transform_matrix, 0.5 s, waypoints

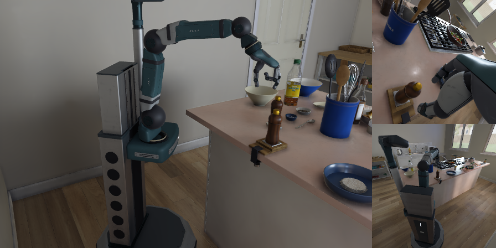R 539 -61 257, 0 0 -100, 99 -16 0, 32, tips 15 14 124, 15 80 125, 6 44 74. Base. Camera 457 -1208 578, -18 90 -41, 98 20 2
matrix: 0.156 0.988 0.002 0.539 0.988 -0.156 -0.002 -0.061 -0.001 0.002 -1.000 0.257; gripper: 0.032; thumb: 0.015 0.014 0.124; index: 0.015 0.080 0.125; middle: 0.006 0.044 0.074
base: 0.000 0.000 0.000

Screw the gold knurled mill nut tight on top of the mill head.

done
